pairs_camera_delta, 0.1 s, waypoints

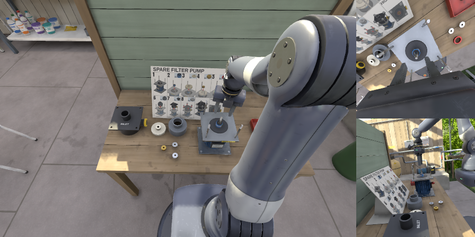R 192 -30 691, 0 59 81, 96 23 -16, 50. Base. Camera 799, 0 -59 -81

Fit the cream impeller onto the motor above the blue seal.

position x=-48 y=-27 z=-19 rotation rx=-0.5 ry=+0.0 rz=+0.1 | base forward=+0 left=+0 turn_left=+0.0
